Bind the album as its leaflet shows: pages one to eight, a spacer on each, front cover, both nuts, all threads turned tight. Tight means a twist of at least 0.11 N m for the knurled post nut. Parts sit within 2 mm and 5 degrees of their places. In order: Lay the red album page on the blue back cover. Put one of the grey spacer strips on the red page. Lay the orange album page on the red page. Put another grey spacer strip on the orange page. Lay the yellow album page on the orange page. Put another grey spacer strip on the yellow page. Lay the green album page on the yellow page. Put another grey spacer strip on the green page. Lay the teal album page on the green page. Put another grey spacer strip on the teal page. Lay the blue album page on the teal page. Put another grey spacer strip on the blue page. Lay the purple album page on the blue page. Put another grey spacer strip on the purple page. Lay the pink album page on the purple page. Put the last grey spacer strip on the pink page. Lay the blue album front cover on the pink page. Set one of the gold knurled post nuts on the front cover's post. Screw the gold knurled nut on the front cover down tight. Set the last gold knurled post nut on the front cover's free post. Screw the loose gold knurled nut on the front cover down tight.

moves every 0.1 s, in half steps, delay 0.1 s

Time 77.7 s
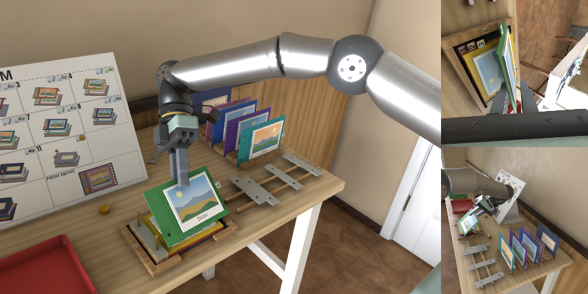C533 R491611383514565425544428445044e563549393

R500500500500500500540
R500500500500500500540
R500500500500500500533
hold
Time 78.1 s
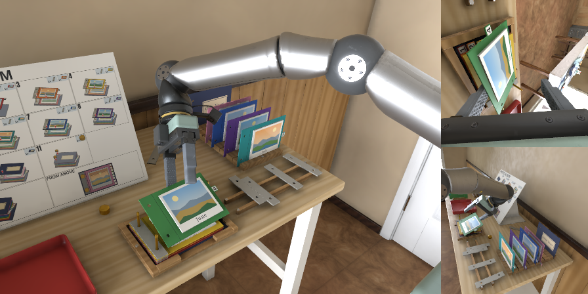C533 R491611383514565425544428445110e563549393

hold
hold
R499510502502500499500
R497522503504500499500
R493528506
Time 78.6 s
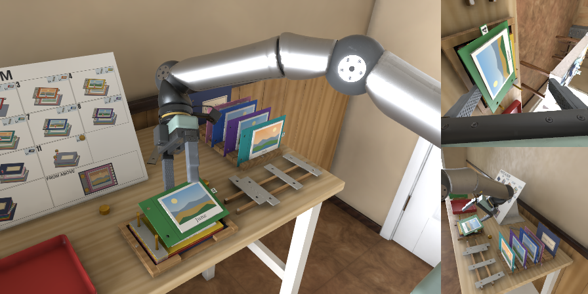C533 R490613383514566426543429445110e562550393

R491524511
R487514514507498502500
R484506511516496506500
R484502503528496509500
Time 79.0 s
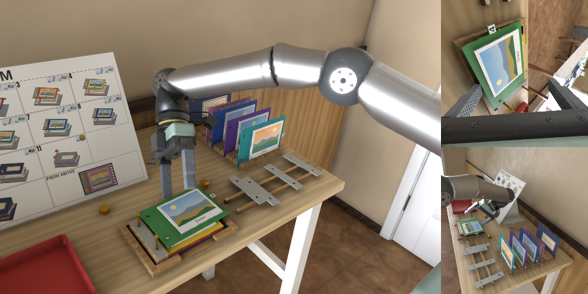C533 R488617386514569429545432442110e560554392

R489502497538494510500
R494502487543492512500
R495508483543492512500
R497512482545494512500
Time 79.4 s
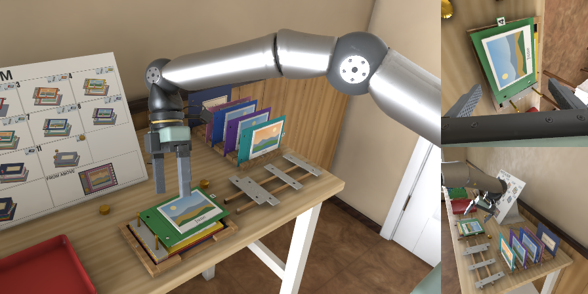C533 R486618384511587453553454428110e562540382

R498514480545494512500
R502512479543492512500
R502512479541492511500
R501510483534494509500
